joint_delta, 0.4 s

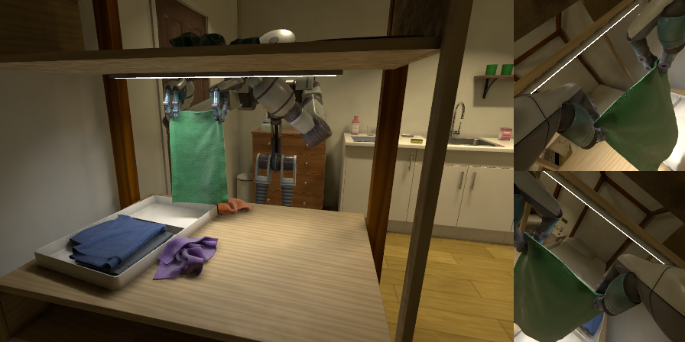R joints 65 42 -28 109 40 -91 30, 752 -274 1288, 24 -2 -97, 97 6 24, 0, tips 21 48 154, 30 65 156, 5 62 155. L joints 73 12 -41 98 29 -93 28, 771 -69 1282, 22 -2 -97, -91 35 -22, 0, tips 21 -44 154, 31 -62 155, 6 -61 153. Torso joints 559. Base. Camera 1846 366 1383, -93 -25 -27, -26 97 0

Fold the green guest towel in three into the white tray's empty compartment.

R472556542474545530457500t504538483i498475489m501489494 L559467408438525540564500t504465485i497522490m501508495 B500500500
